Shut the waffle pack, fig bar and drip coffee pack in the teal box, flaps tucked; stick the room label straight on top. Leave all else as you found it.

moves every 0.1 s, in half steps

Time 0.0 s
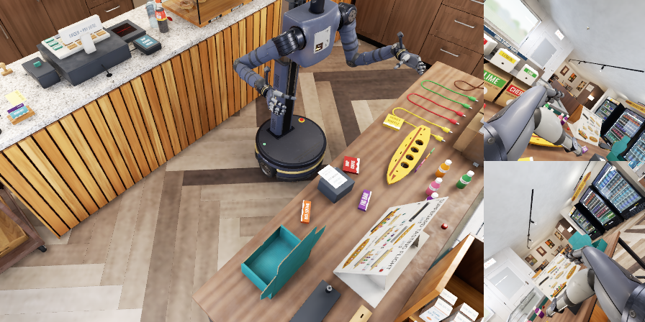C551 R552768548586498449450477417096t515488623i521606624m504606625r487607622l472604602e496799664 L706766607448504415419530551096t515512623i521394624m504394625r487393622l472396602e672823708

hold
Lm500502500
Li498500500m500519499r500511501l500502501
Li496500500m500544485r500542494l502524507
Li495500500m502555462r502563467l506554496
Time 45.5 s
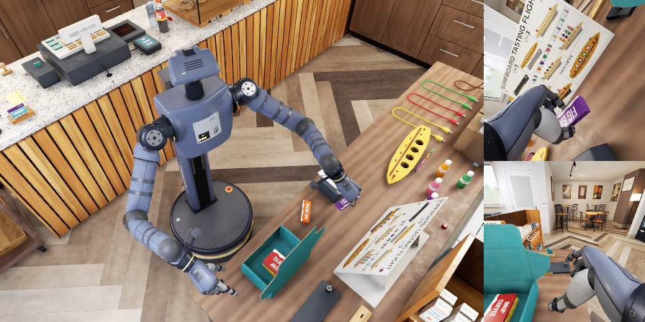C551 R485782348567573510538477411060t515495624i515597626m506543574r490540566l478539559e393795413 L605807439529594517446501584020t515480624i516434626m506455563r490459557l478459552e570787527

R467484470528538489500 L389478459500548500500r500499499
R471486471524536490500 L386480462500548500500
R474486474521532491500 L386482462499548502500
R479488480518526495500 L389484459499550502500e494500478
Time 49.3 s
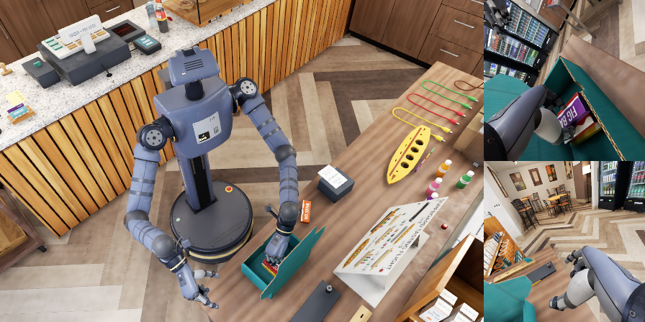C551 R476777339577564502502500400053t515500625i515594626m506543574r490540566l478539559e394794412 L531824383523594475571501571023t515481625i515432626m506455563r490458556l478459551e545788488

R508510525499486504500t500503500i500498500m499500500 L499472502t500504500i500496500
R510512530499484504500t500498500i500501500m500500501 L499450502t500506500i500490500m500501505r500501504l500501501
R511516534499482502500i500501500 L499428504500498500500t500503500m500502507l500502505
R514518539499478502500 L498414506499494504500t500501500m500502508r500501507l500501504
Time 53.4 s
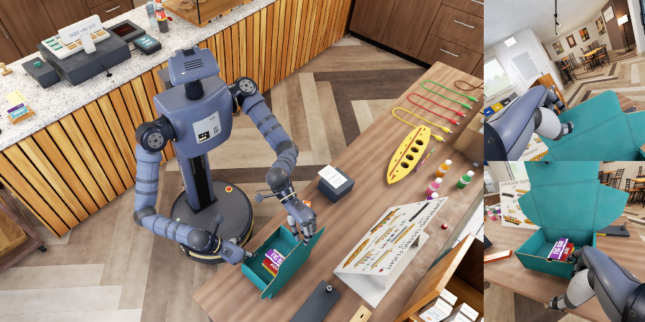C551 R501818394547574547571499430054t515499624i515594625m506543575r490540566l478539559e396810427 L547762375514585450438547563008t515471625i516439626m506457574r490460566l479461560e545775481

Lt500495500i501507500
Lt500495500i501507500
Lt500494500i501507500
Rm500500499 Lt500494500
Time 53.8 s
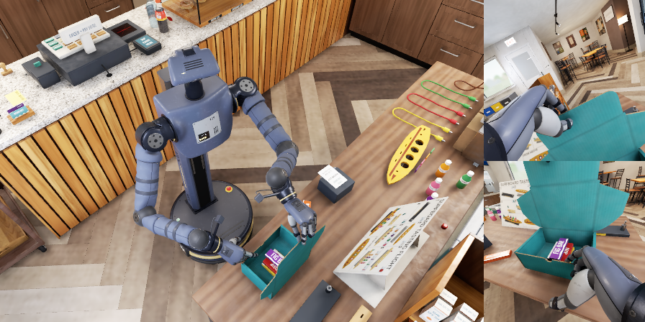C551 R501818394547575547571499430054t515499624i515594625m506543575r490540566l478539559e396810427 L547762375514585450438547563000t515466625i516446626m506457574r490460566l479461560e545775481

Li500503499
Lt500493498i501507498m500500499r500500499l500500499
Lt501487495i502512496m500500497r500500497l500500497
L500502500498498499500t502483493i503515494l501500497
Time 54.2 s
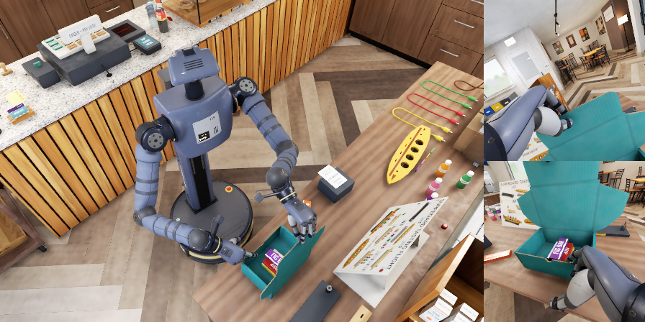C551 R501818394547575547571499430054t515499624i515594625m506543574r490540566l478539559e396810427 L547762375514585450438547563000t515465625i517449625m506456572r490460564l478461558e545775481

L497502503493498494500t501483494m500500497r500500497
L492502506489500489500m500500497r500500497l501499498
Rm500501500 L491504510487502486500t500485495i500511495m500500497l500500498
L491504510485500486500i500512495m500500497r500500497l500500498e511522520
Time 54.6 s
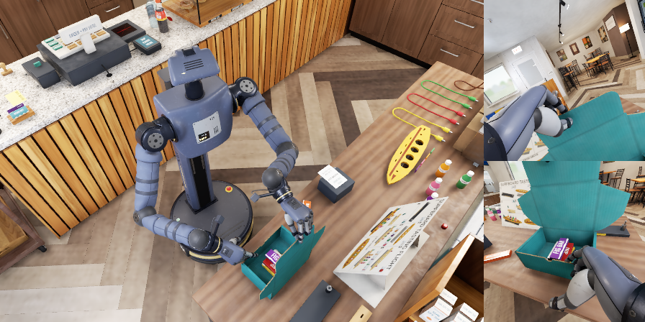C551 R501818394547574547571499430055t515499624i515594625m506544574r490540566l478539559e396810427 L546762376520580443442556559000t516464624i517450625m506456569r491460561l479460555e546779483

Rm500500501 L491504510485500486500t501485495m500500497r500500497l500500498
L491506510485500486500
L491506510485500486500m500500497r500499498l500499498
Rm501500500 L491508510485500486500
